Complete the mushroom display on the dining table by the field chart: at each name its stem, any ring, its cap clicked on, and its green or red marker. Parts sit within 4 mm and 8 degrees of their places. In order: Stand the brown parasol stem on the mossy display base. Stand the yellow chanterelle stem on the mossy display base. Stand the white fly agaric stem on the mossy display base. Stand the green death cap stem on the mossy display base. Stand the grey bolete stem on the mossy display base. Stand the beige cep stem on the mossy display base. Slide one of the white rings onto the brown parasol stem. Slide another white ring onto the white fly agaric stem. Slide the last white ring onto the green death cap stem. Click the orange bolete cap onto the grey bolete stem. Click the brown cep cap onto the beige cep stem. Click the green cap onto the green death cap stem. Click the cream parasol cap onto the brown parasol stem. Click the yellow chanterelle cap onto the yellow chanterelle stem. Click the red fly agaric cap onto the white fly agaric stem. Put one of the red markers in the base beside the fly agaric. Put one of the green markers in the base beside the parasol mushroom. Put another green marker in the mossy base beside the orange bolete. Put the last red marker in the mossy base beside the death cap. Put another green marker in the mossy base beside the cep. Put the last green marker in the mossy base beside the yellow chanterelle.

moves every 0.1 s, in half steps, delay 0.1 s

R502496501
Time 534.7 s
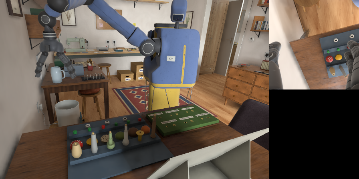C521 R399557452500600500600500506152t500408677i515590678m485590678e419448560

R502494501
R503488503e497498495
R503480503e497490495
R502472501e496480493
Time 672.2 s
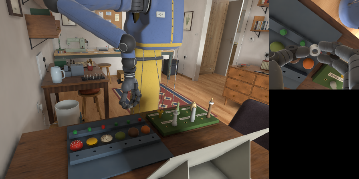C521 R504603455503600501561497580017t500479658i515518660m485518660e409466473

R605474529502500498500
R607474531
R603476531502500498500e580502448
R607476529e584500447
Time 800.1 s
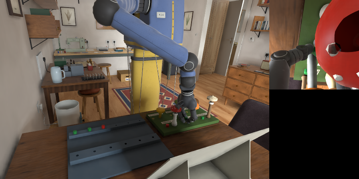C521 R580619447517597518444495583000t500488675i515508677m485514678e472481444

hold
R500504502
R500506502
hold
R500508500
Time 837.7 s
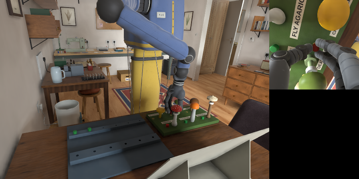C521 R563617467494599509441489580004t500486677i515512678m485512678e476478443

R500508504
R500506502
R502502502
hold
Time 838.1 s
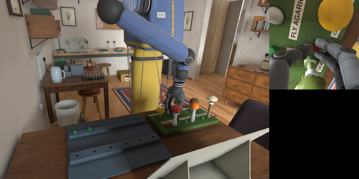C521 R563618467494599509441489580004t500486677i515512678m485512678e476479443

hold
hold
Rt500504498i500498499m500496498
Rt500499500i500499500m500499500
Rt500498500i500502500m500502500
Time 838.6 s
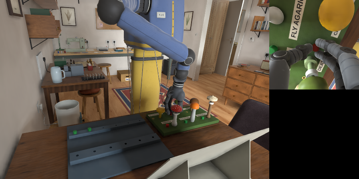C521 R564618467494599509441489580005t500485677i515512678m485512678e476479443

Rt500498500i500503500m500503500
Rt500497500i500504500m500504500
Rt500493500i500509500m500509500
R500498502t500487500i500515500m500515500
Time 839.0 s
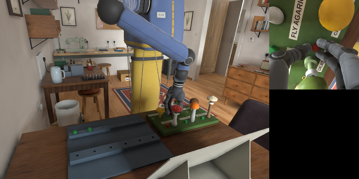C521 R564618467494599509441489580014t500481677i515517678m485517679e476479443

Ri500512500m500512500
hold
Rt500496500
hold
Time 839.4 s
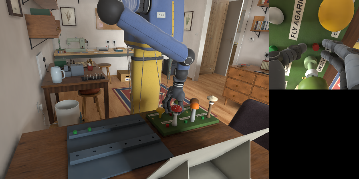C521 R563618467494599509441489580037t500470677i515529678m485529679e476479443

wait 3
R502490502
R502478502
R496458500
R490438498t500501500
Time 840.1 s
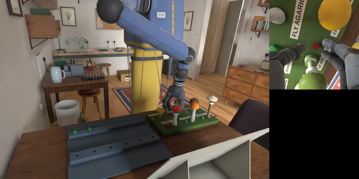C521 R563614467494599509441490580037t500469677i515529678m485529679e475476443

R488424498
R492420500e482450499
R484428496e472450501
R466440487500502502500
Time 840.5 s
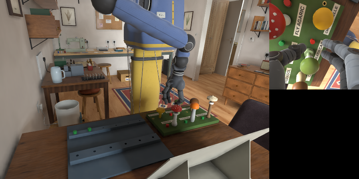C521 R560598465494600508441490580036t500470677i515529678m485529679e469466443

R441458480500504502500
R419474470500504500500
R407488467502504500500
R403496465502506500500e407486535
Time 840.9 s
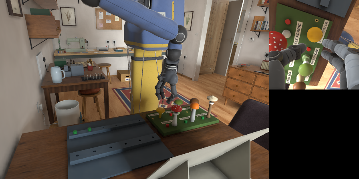C521 R544592459495599509443490582036t500470677i515529678m485529679e451461448

R403502465500506502500
R403504465498506502500
R403508465498506500500
R403510465500506500500e419500546
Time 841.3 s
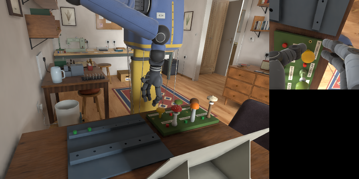C521 R522594451495599509447490584036t500470677i515529678m485529679e431460457

R403510465500506502500e427494544
R403508463498508502500e433496544
R405510465498508500500e433506548
R403506463498506500500e433498550
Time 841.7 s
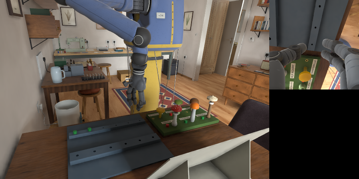C521 R501596442495599509451490587036t500470677i515529678m485529679e415459467

R401510465498506500500
R403510465500506502500
R403506463500506502500
R403510465498506500500e459500537
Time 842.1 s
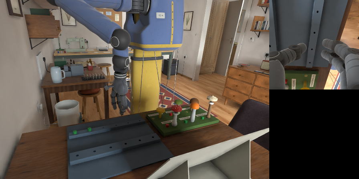C521 R479599434495599510455489589036t500470677i515529678m485529679e404459477

R403514465498506500500
R405518465498506502500
R407524467498506502500
R415532468498506500500
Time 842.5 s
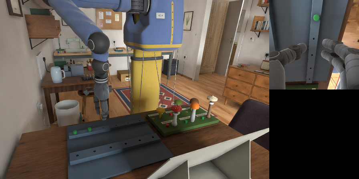C521 R458603427496599510459489591036t500470677i515529678m485529679e397460484

R429536474e496510504
R453536483498502502500
R476530493
R490524500
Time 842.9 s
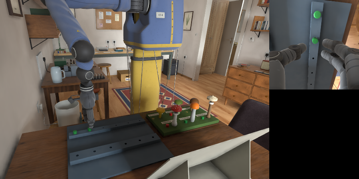C521 R446612422496599510461489592036t500470677i515529678m485529679e397462485

R498512502
hold
hold
hold
hold
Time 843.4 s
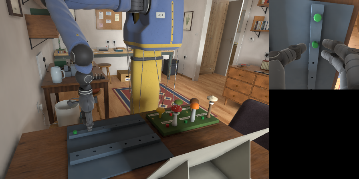C521 R446614422496599510461489592036t500470677i515529678m485529679e397463484

R502504504t500504500i500495500m500495500
R502512504t500505500i500494500m500494500
R502520504t500505500i500494500m500494500
R502522504t500505500i500494500m500494500
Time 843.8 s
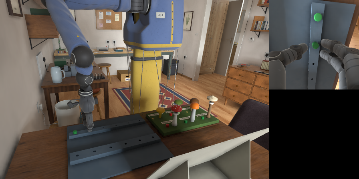C521 R446617422496599510461489592027t500475677i515524678m485524679e398464483

R500518504t500505500i500494500m500494500
R500510504t500505500i500494500m500494500
Rt500505500i500494499m500494499
Rt500505500i500494499m500494499
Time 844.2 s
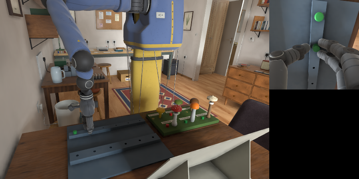C521 R446620422496599510461489592014t500481677i515517678m485517678e399465483

R500498502t500505500i500495500m500494500
Rt500505500i500495500m500495500
Rt500502500i500496500m500501500
Ri500499499m500498499
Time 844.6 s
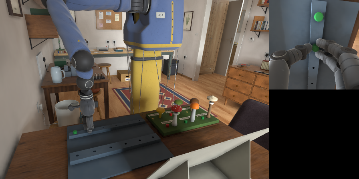C521 R446620422496599510461489592007t500484677i515513678m485514679e399465483

Rt500504498i500497499m500496498
R502498502t500507497i500495498m500493498
R502496502t500508497i500494498m500492498
hold
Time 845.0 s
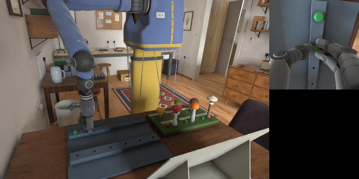C521 R446620422495599510461489592005t500486676i515512678m485513678e399465482

Rm500493497
R502494502m500492497
R500484502
R500472502
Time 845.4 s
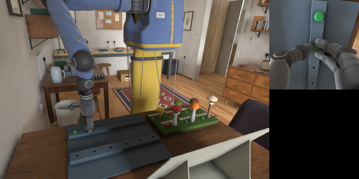C521 R446619422496599510461489592004t500486676i515512678m485513678e398465483

R502460504
R506452504
R522446509e494482506
R543444517500498500500e502482496
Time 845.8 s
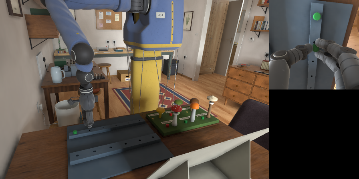C521 R448610423496600509461490592004t500486676i515512678m485513678e395462486

R567450528500496500500
R587458535502496500500
R597466539502494500500
R599472539502494500500e535496463
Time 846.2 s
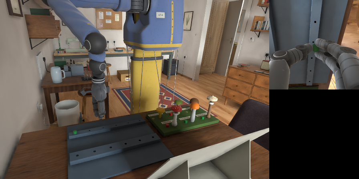C521 R465601429496600509458490590004t500486676i515512678m485513678e398459483

R601476541502494500500e541494459
R601478541502494500500e541498461
R599484543502494500500e543502461
R599484543500494500500e553502454
